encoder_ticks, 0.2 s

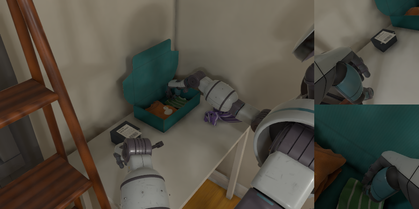R joints 48 17 -3 80 19 -56 -2, 891 -330 36, 23 0 -97, 97 3 23, 0, tips 22 53 150, 31 70 153, 6 68 153. L joints 29 53 -12 126 41 -72 26, 605 311 144, 5 -2 -100, -98 19 -5, 29, tips 21 -33 153, 30 -83 154, 6 -83 154. Torso joints 496. Base. Camera 7 776 999, 55 -60 -58, -74 -67 -1
2594,2240,2009,2957,2259,1410,2029,0,22,53,150,31,70,153,6,68,153,2373,2651,1908,3479,2513,1224,2347,29,21,-33,153,30,-83,154,6,-83,154,496,0,0,2048

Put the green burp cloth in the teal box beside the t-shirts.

2591,2236,2009,2952,2255,1441,2025,0,24,67,144,30,57,149,6,65,152,2373,2651,1908,3479,2514,1224,2347,29,21,-34,153,30,-82,154,6,-82,154,496,0,0,2048
